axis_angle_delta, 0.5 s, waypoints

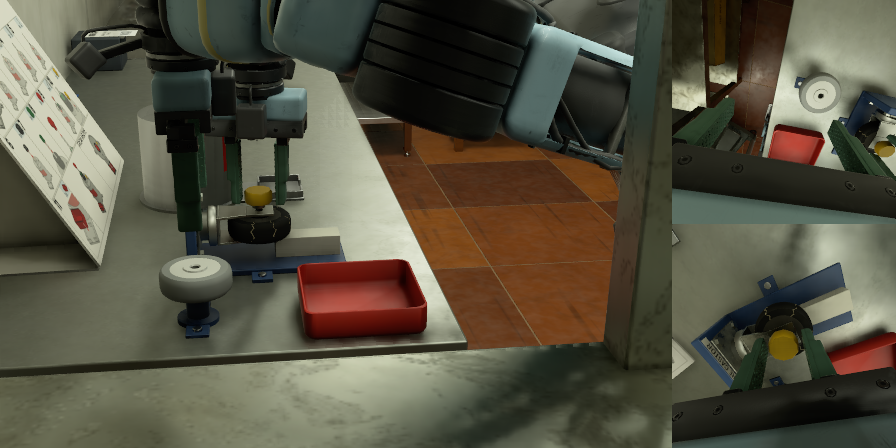R 528 -35 86, 1 0 -100, -100 3 -1, 41. L 557 187 161, -1 0 -100, 15 -99 -1, 110. Camera 374 1003 451, 6 -93 -36, -100 -6 -1

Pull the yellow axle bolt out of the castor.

right position: 0.0 0.0 0.0; rotation: 0.01 0.00 -1.00 63.9
left position: 0.0 0.0 -0.1; rotation: 0.51 0.86 -0.03 0.1
